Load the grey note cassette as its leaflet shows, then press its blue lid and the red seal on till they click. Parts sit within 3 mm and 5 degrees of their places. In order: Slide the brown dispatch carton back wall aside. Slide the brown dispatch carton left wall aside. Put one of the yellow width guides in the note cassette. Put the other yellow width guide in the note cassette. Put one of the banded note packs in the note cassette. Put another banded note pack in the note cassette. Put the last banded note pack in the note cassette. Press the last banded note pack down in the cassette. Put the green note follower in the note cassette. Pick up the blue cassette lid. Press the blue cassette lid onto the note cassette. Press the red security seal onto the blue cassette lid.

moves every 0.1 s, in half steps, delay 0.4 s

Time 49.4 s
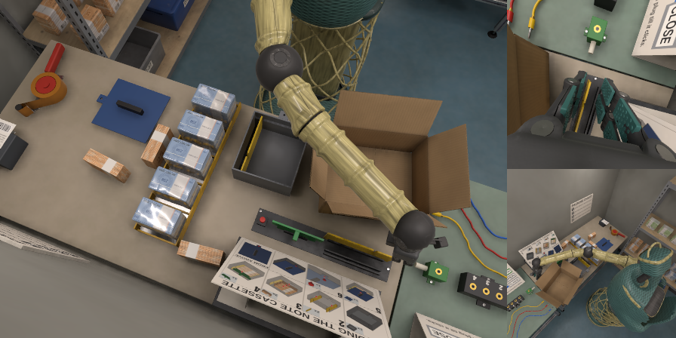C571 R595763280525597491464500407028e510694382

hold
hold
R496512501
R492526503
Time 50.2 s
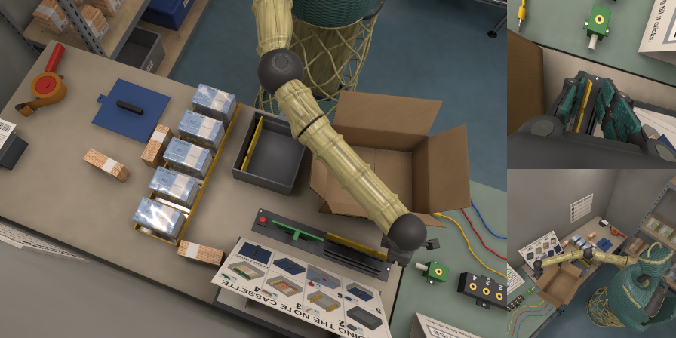C571 R594771280524597490464500407028e511699383

R482524505
R489516505
R494508502
hold
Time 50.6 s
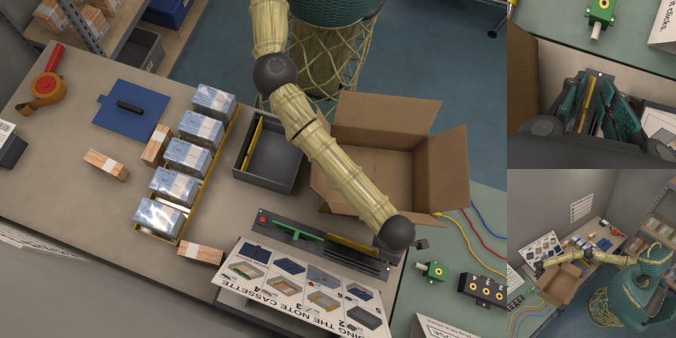C571 R591779281524597490464500407028e508703383

hold
R500500500502500499472
hold
hold
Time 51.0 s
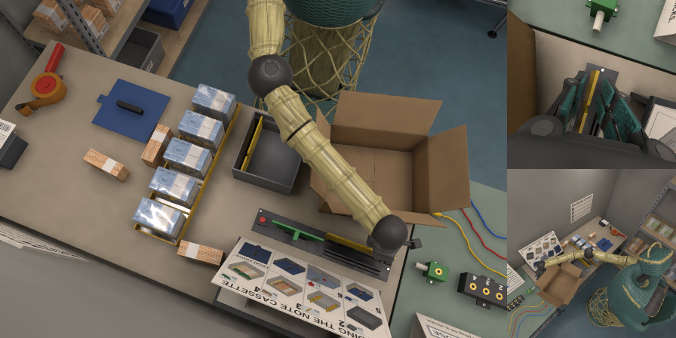C571 R589782282524597490464500407028e505705383

R501498502
hold
hold
hold
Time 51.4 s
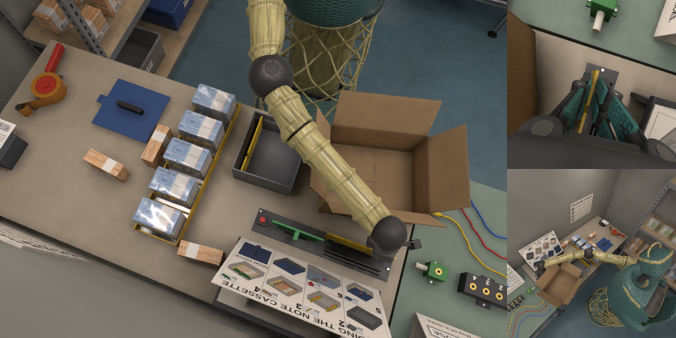C571 R589782282525596491464501407005e506706383

hold
R498482501
R498462501
R500442500
R501430502
R501422502501500502500
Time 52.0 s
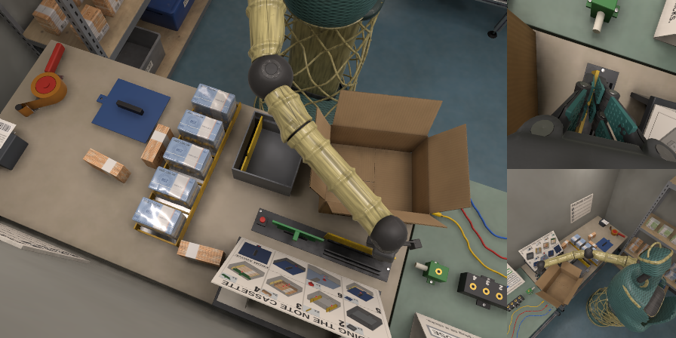C571 R589782282525596491464501407005e505706383

R501416502
R500406500
R500396500
R500390500
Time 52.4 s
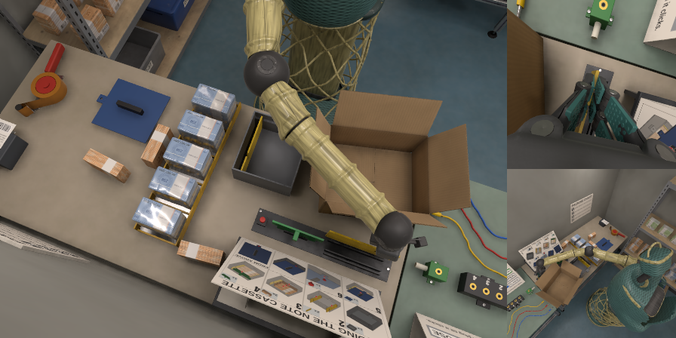C571 R589771282525596491464500407005e502700382

R498390501
R498390504500502500500
R496390508500504500500
R489392512500508500500e479446504
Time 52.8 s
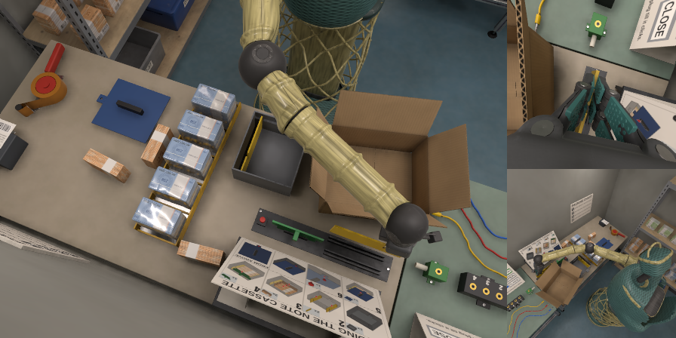C571 R589751282524597491464500407005e500688381

R481394518500512500500e471452503
R469398526500518500500e451446509
R460404534500524500500
R449422546500530500500
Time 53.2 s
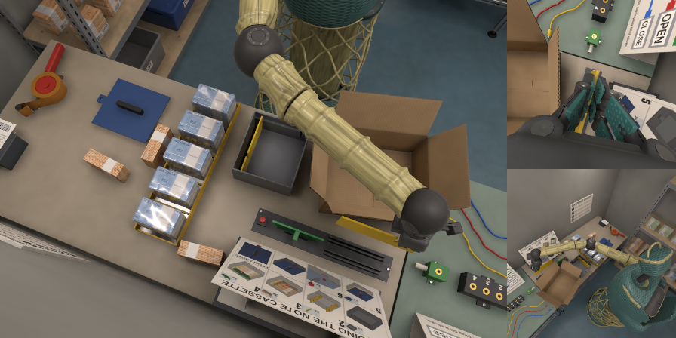C571 R588727283524597490462500407005e498675381

R442436550499534498500
R441458552501536497500
R439472553502538499500
R439484553502538499500
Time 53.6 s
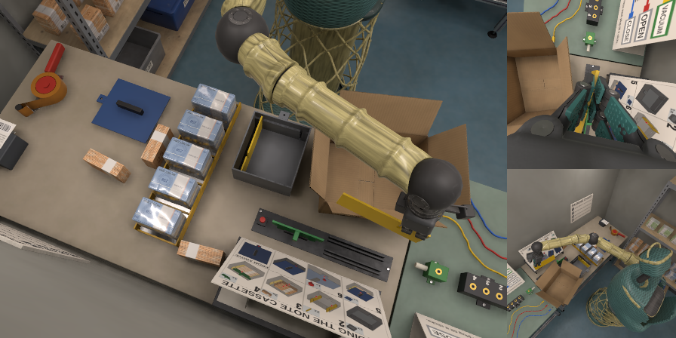C571 R582705288523596486450499413005e487664383

R440492554500538500500
R440498554500538500500
R439500553500538500500e433486530
R441502552502538499500
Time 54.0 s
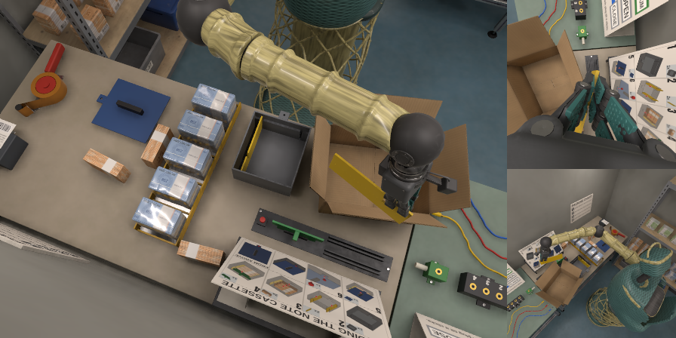C571 R570694299519596479429499430005e468655388

R441500552502538499500
R439500553500538500500
R440500554500538500500
R440504554500538500500
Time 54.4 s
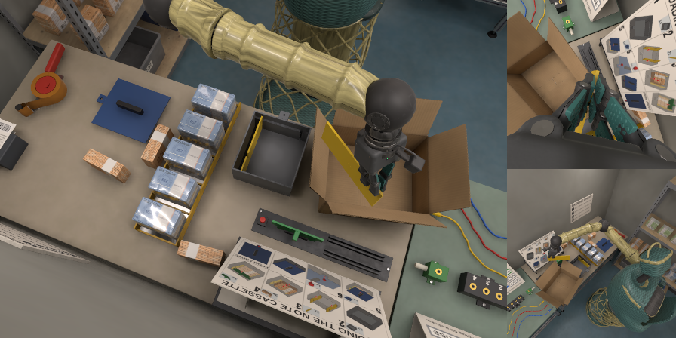C571 R557693310513595473412498453005e452650395

R439510553502538499500e450492533
R439522553502538499500e450500533
R441538552500538500500e453506531
R442556550500536500500
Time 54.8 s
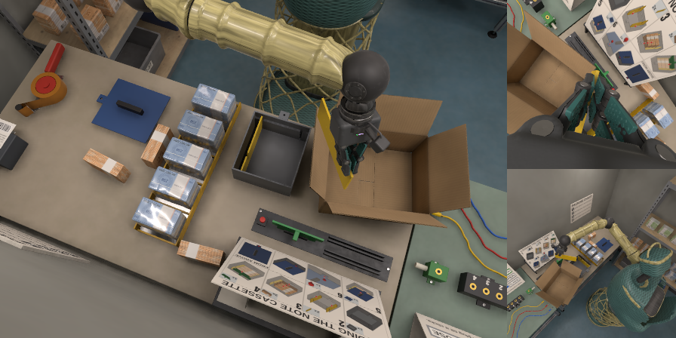C571 R544693322505595469402499480005e439646403

R447574547502534499500
R458588538502528499500
R467600529501520502500e476544507
R478604522501514502500e483552499
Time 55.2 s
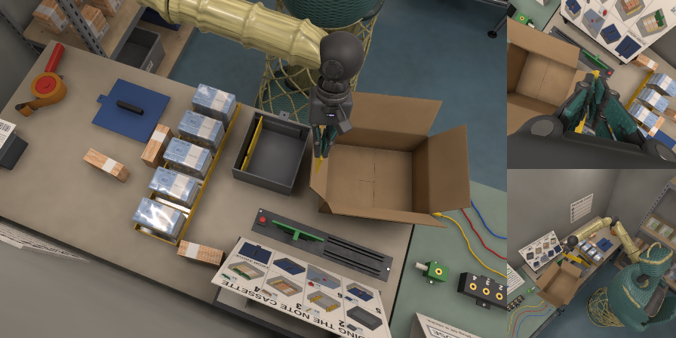C571 R531697333497595467400500508005e428645410

R487608513502510499500e491554494
R493606507e494558492
R496606505500502500500e496560491
R499592503
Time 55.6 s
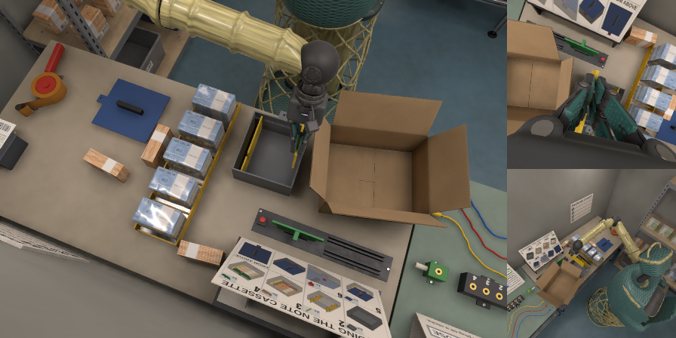C571 R521715342491594468404500528005e420652414

R503576501
R501552502
R501532502
R501514502
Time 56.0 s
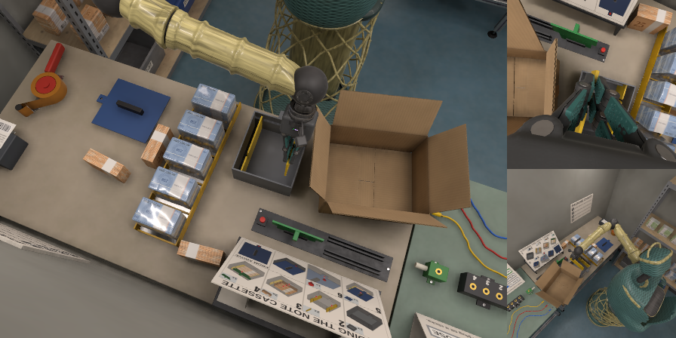C571 R519739344489595469406500533005e418664413

hold
hold
hold
hold
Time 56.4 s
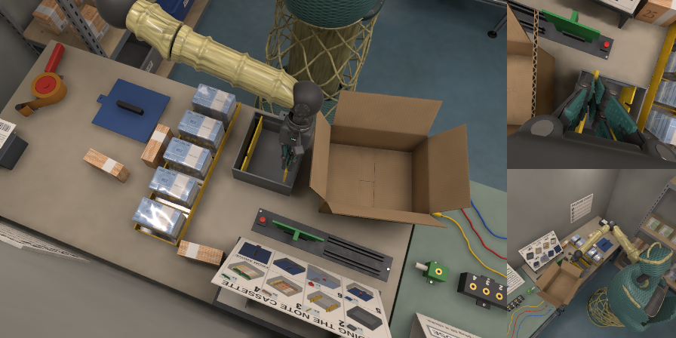C571 R519752344489594469406500533005e419671411

R500508500
R500516500
R503518501
R503514501
R503510505
R503508508
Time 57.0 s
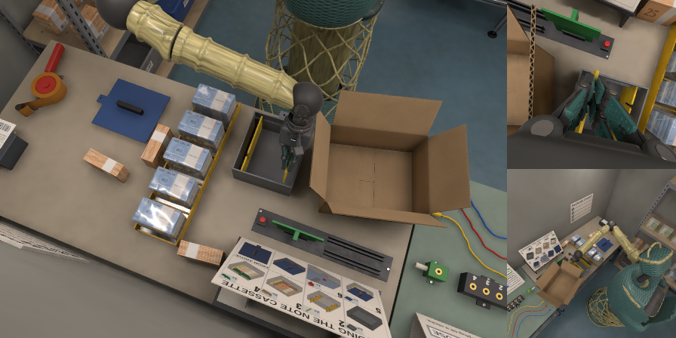C571 R519753344489594469406500533005e419671411

R502514506502500499500
R500522500505500497500
R499532496508500497500
R498538494508500497500e501528494
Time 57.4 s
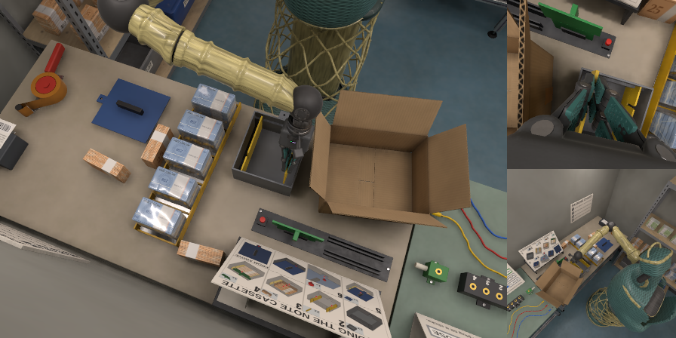C571 R519756344489594469406500533005e419673411

R499536496506500498500e502532496
R499534496504500499500e502526496
R501542497
R500550500502500499500
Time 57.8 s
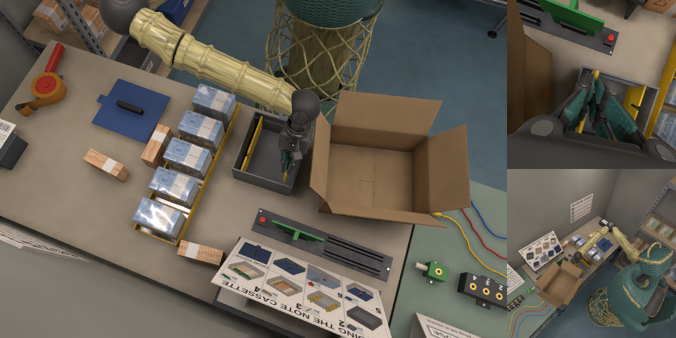C571 R519761344490595472406500533005e420676410

R500548500
R500548500
R500536500
R500522500
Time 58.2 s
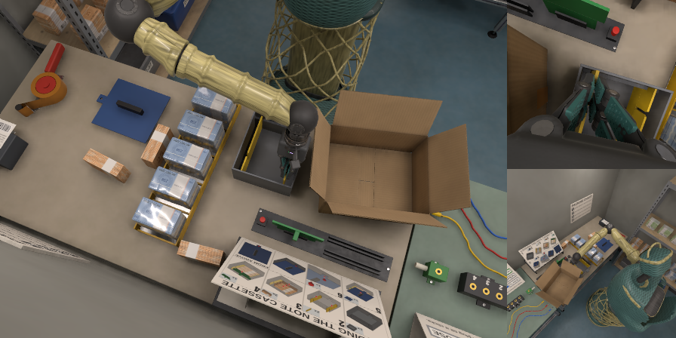C571 R519770343491596475406500533005e421682409

R501512502
hold
hold
hold
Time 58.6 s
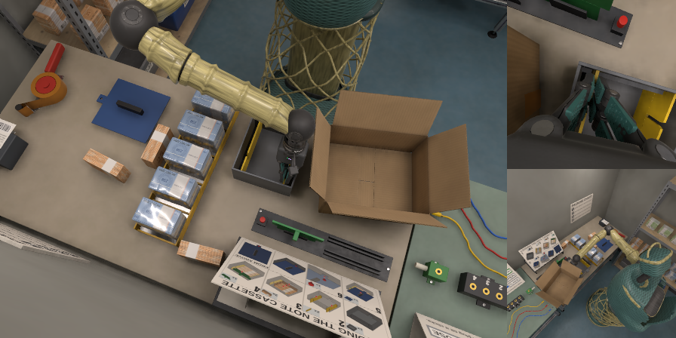C571 R519779343491597475406500533005e422687409

R500502500502500499510
R500502500502500499506
hold
hold
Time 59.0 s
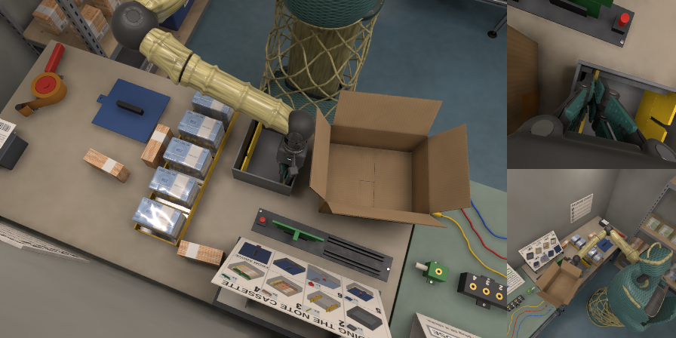C571 R519781343491596475406500533005e422688409

hold
hold
hold
R500482500
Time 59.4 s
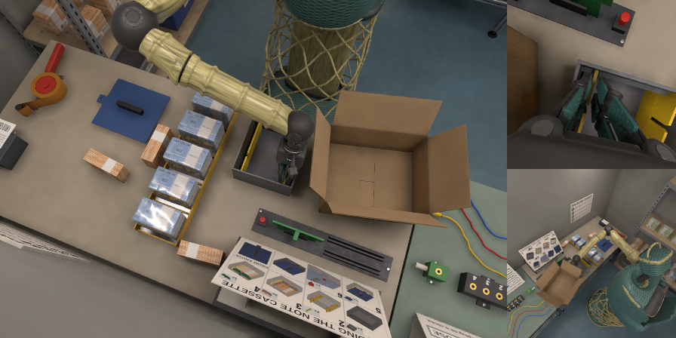C571 R519781343492597475406500533012e422688409

R499464496
R493454478
R484452462
R483436461e495470503
R481422472498498501500e488464511
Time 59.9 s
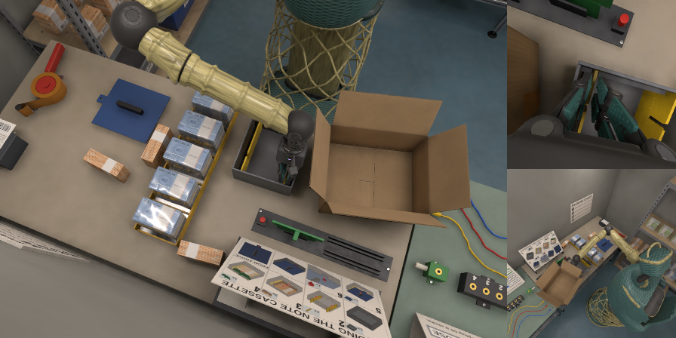C571 R519778343492597475406500533012e421687409

R462416489496490501500
R440424507493484497500
R415448513492478496500
R400476516491474497540
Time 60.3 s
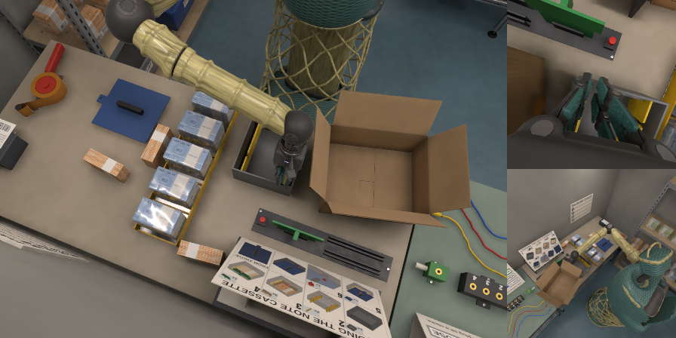C571 R516766336492597476406500533012e421681409

R395496515489470495540e412508602
R396502514489470495540e417516606
R395506515489472495535e427518604
R395504515488472496500e436514603
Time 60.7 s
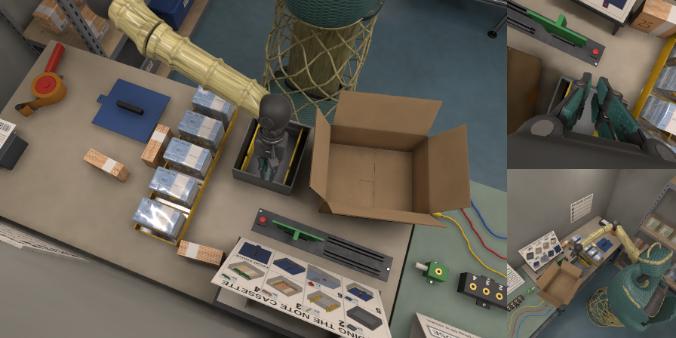C571 R501753337497595470402503520013e409673420

R396506517488470496500e443512603
R396506517489470495500e449516604
R395506515489472495500e457518598
R395506515488472496500e464520594
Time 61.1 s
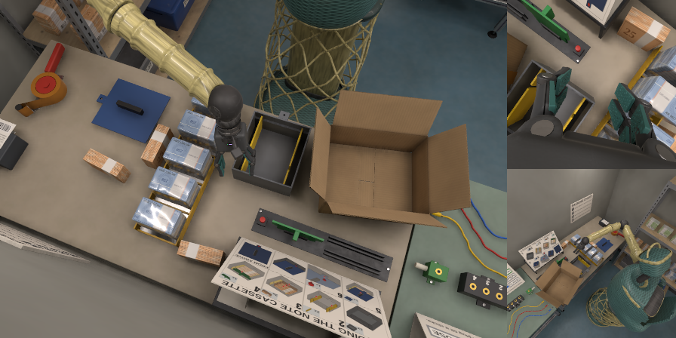C571 R478753340508592463400508498076e392675442

R395504515488472496500e468518586
R395506515491472497500e475518582
R396506517491470497500
R396504514488470496500
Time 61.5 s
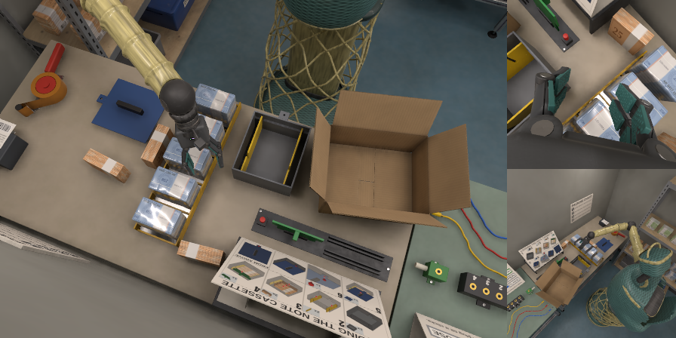C571 R455754344520589458404510475076e381678464

R395506515488470496500
R396506517489472498500
R396504514488472496500
R396506514488470496500
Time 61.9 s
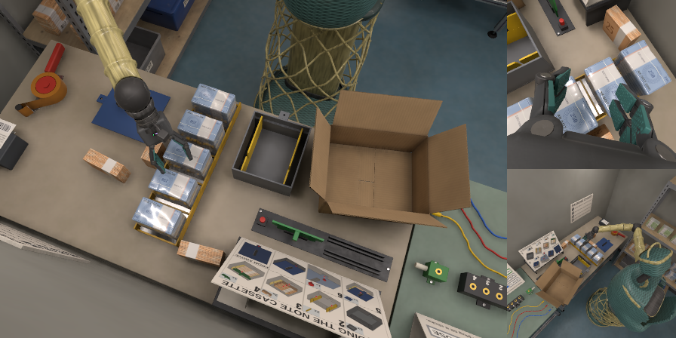C571 R432756347532584457412510454076e375682481

R395506515489470498500
R396506517491472497500e501526502
R396506517491472497500e503526493
R397508516489470498500e505524482
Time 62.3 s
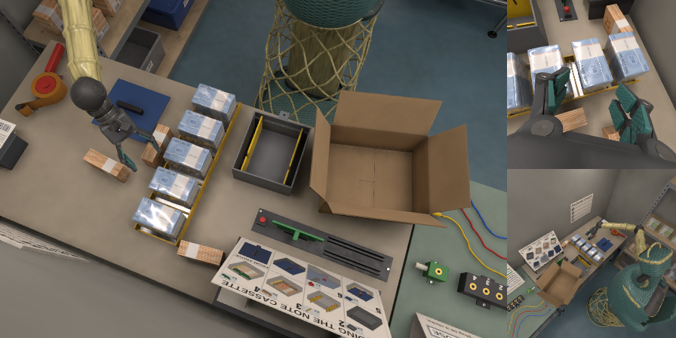C571 R409757351545579458424508435076e373686492

R402516515489472498500
R412528513491476497500
R441546508494482499500
R467556505498490501500
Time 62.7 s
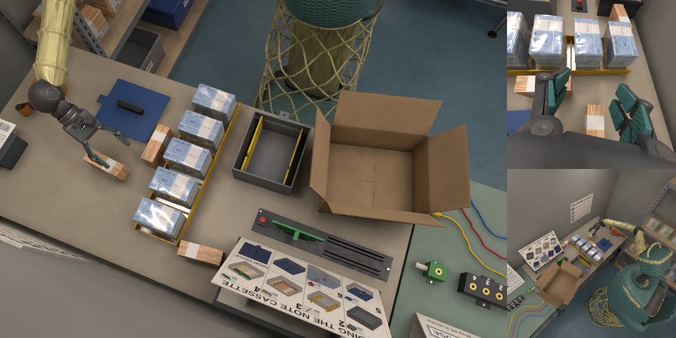C571 R386758355556574463441505420076e373692493

R488550501498496501500
R498534501
R503514501501500502500
hold
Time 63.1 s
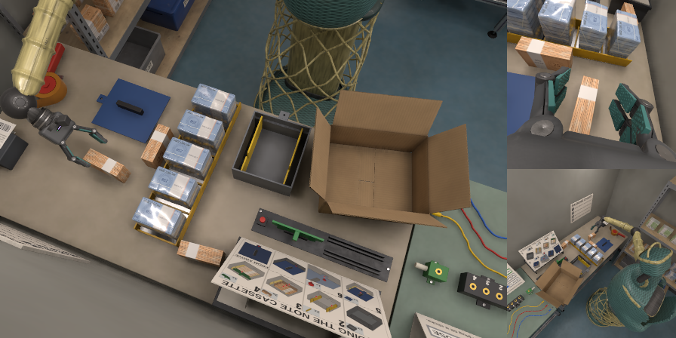C571 R369766357563570468455501411076e375697486

hold
hold
hold
R503498498
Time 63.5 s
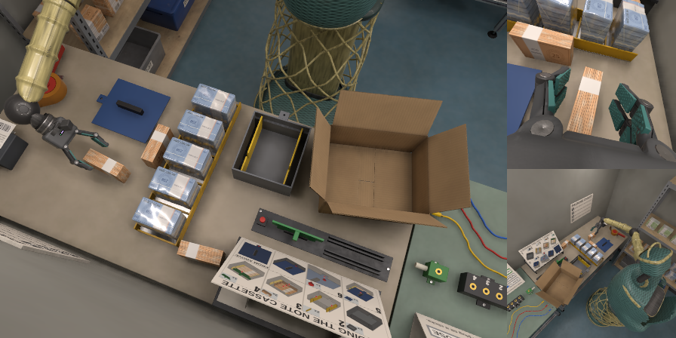C571 R368772358564570469456500410076e376701483

hold
hold
hold
R504512499
R511528498500502500500
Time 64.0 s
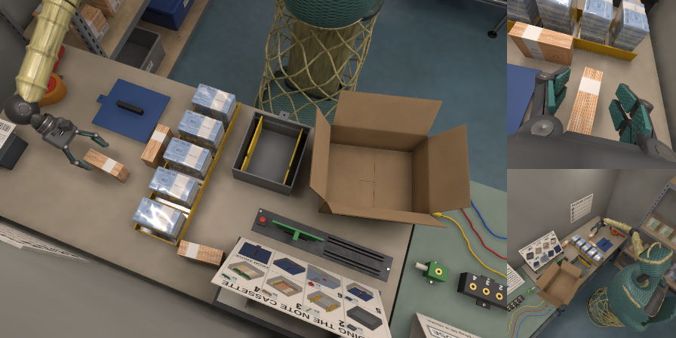C571 R368772357563571469456500410076e376700483

R514540496
R513542494498502501500
R511534495
R508524497
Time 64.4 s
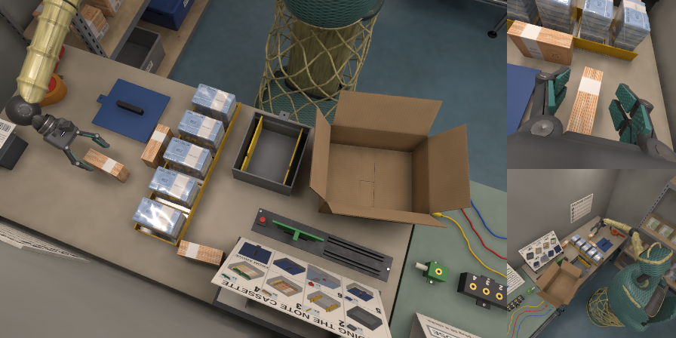C571 R369773357563571469455500410076e376701483

R506512498
hold
hold
R500498500500500500460
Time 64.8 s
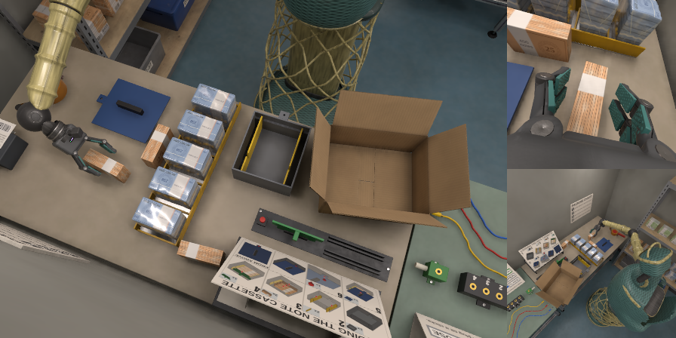C571 R371782356563571468454500411076e377704482

R500498500500500500460
R503498501500500500460
R503498501500500500460
R503500501500500500490
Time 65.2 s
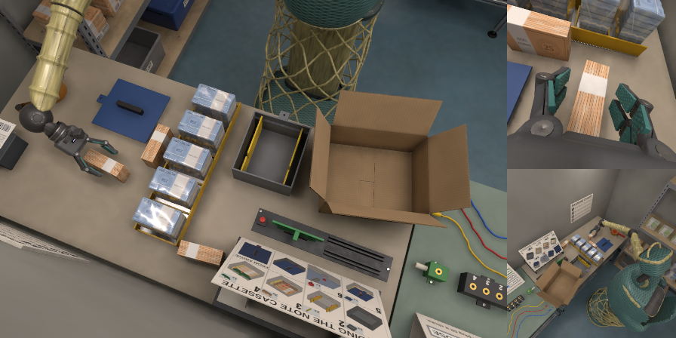C571 R372783356563571468454500411076e377705481

R502500499500500500490
R502500499500500500490
hold
hold
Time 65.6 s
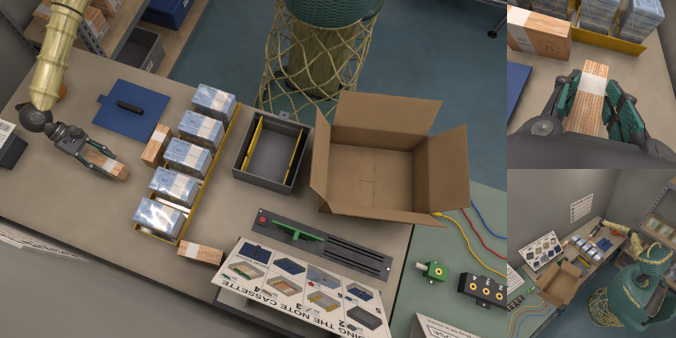C571 R372783356563571468454500411044e377705481

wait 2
R503482501
R503462501
R503434501
R506414501
R514398503
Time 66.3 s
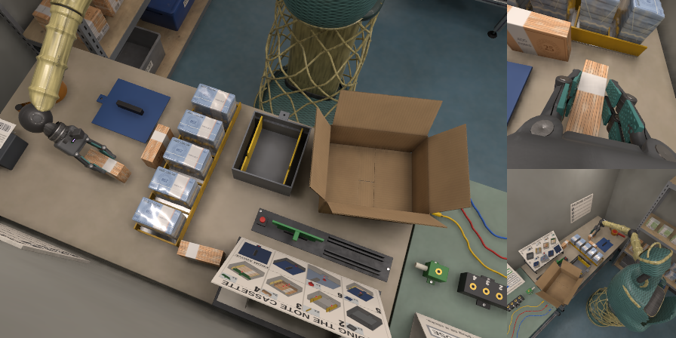C571 R372783356563571468454500411044e378705481

R527394504502498499500
R545400506
R563410508504498499500
R583428512504498499500
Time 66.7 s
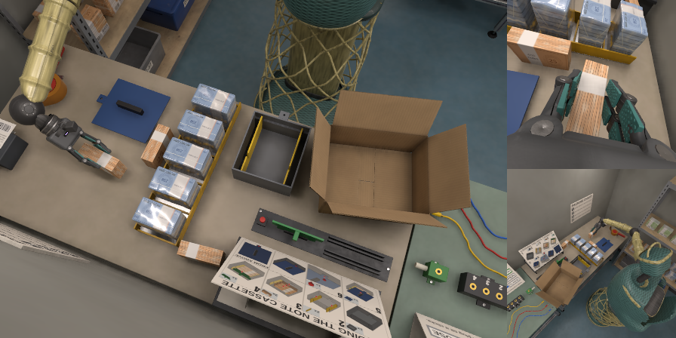C571 R372768356563571467454500411044e376700484

R595444513506496498500
R605464514505496497500
R608478514505496497500e498498511
R608490514506496498500
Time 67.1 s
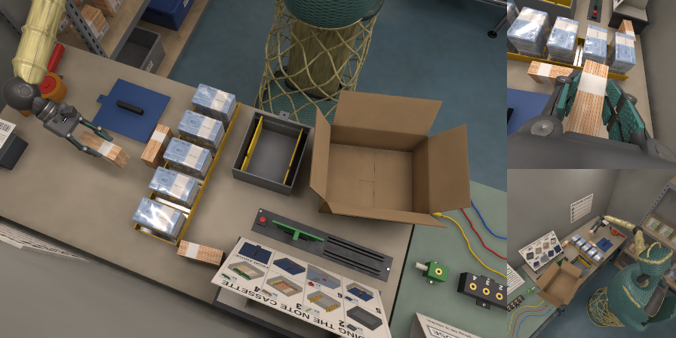C571 R383749357563572470455502411044e374691490

R611494515506496498500
R613494514506496498500
R611496515506498498500
R611496515506498498500
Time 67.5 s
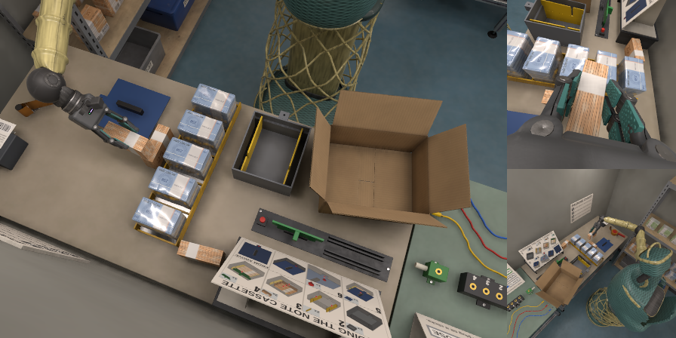C571 R405742360564572474457506410044e373688495

R611498515506496498500
R611498515506496498500e503504479
R611496515506496498500
R611496515506496498500
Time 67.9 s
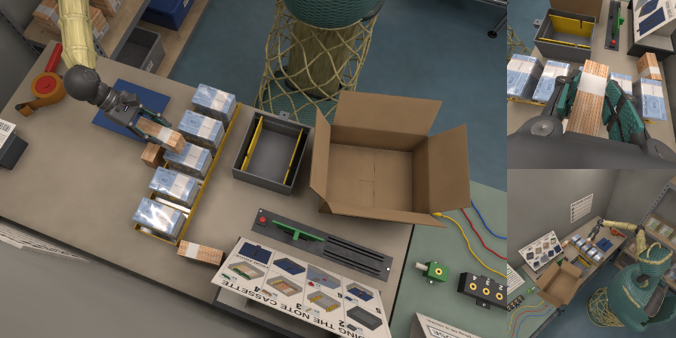C571 R428742364565573478458510410044e373687494

R611494515506498498500
R611496515506498498500
R611496515506496498500
R608496514506496498500e513504448
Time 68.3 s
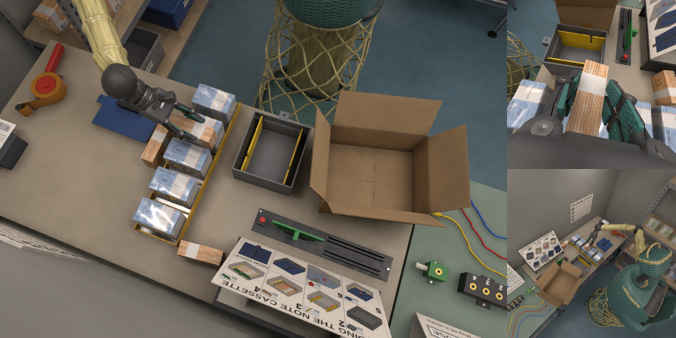C571 R452742367566573483461514409044e374687490

R608494514506498498500
R609496516506498498500
R609498516506496498500
R608504514506496498500
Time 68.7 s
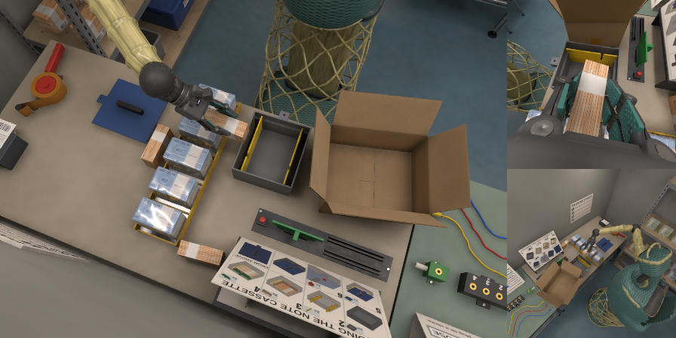C571 R476741370567574488463519409044e375685480

R600518513506498498500
R572538510
R543550507502498499500
R519546504
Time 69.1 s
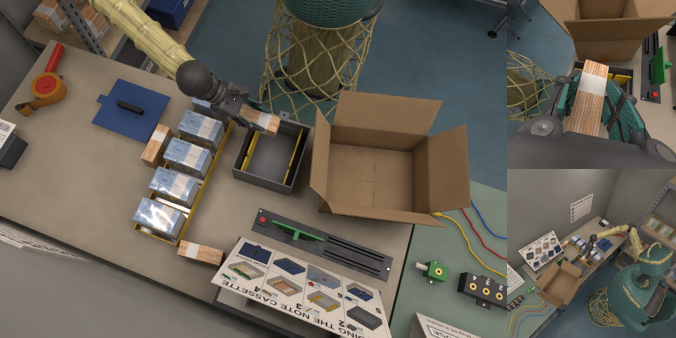C571 R499741373567573493465523409044e379685467

R506532501
R501516502
hold
hold
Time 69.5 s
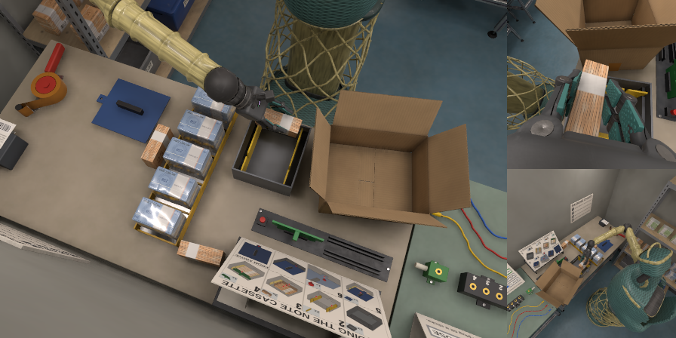C571 R513750375568573495467525409044e384687456

hold
hold
hold
R500498500
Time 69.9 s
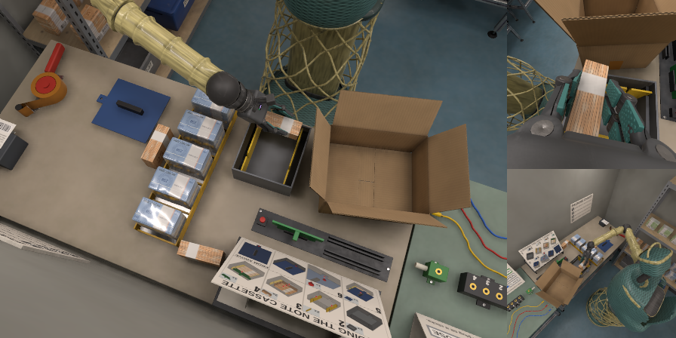C571 R514753375568573495466525409044e385689455

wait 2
R498508501
R498518501
R500522500502500499500
R500522500e501520502
R500520500
R500514500
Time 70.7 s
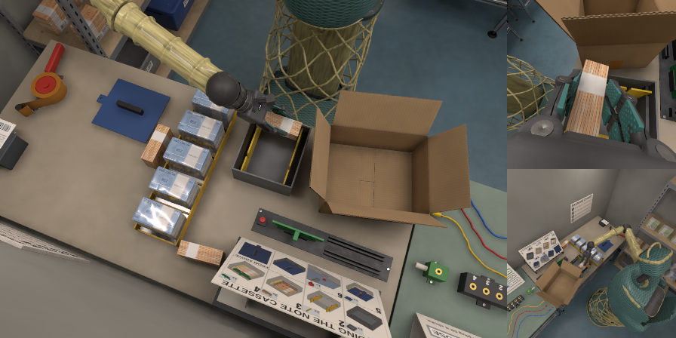C571 R513754375568573495467525409044e385690455

R503510498
R506506498
R504508499
R498510501501500497500
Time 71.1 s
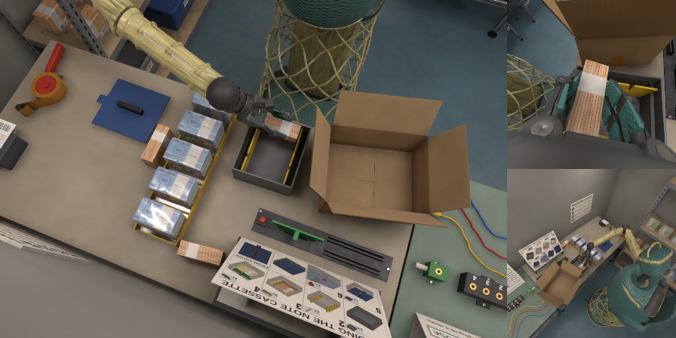C571 R513759375568573496467526409044e385693455

R494516502498500494500
R492522503497500492500
R493524504497500492500
R498526504
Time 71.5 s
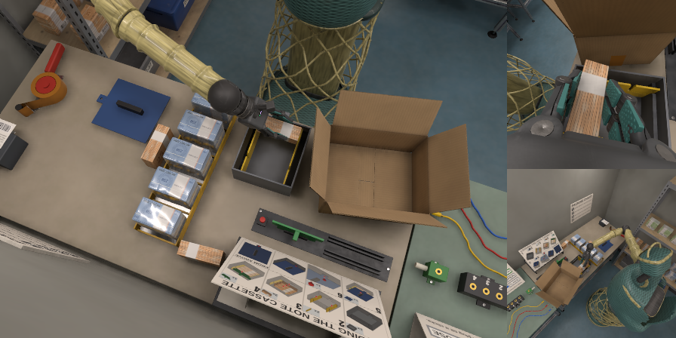C571 R514761375568573496467526409044e386694454

R499536503499500498500
R501544504
R501544504
R502538506
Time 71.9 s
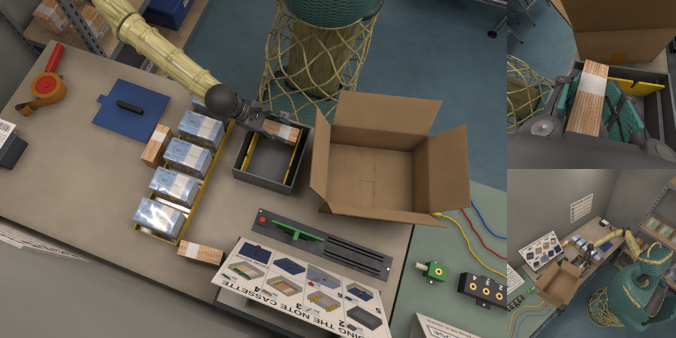C571 R513766375572569495468526409044e385699457

R503528508
R503520508
R503510505
R501502502
